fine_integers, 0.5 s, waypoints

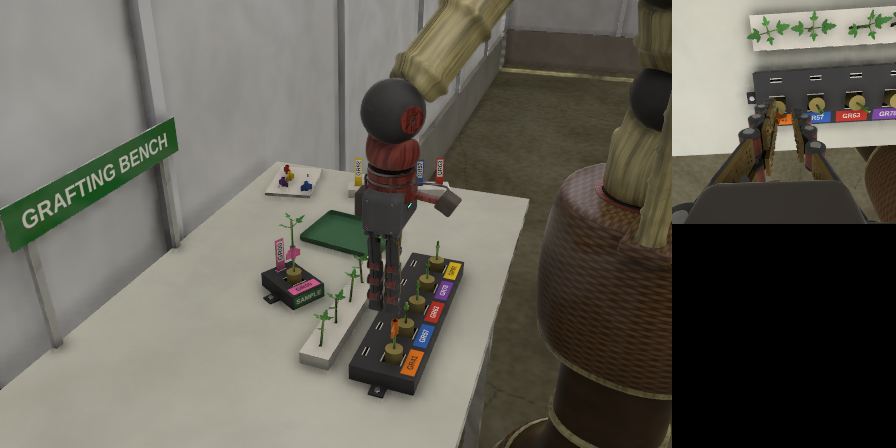R 226 571 133, 0 0 -100, 28 -96 0, 18. Base. Camera -208 1210 669, 56 -68 -48, -77 -63 -1
22622,57131,13286,-31079,-4480,45,1841,0,0,0

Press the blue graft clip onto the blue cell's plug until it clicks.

37620,45787,12861,-31396,-1447,23,1841,-4,2,3
